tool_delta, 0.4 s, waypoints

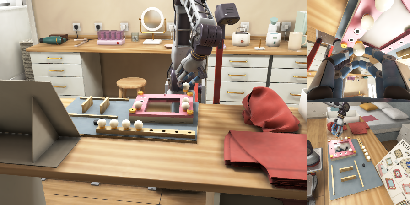R 121 375 1170, -26 83 50, -90 -1 -44, 23, tips 18 -18 146, 18 21 147, -18 6 142, -18 -5 142. Base. Camera 1314, -1 37 93, 100 2 0

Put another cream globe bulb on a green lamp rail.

R514498525501500500485t500514495i500480493m500495498r500506498 B500500500
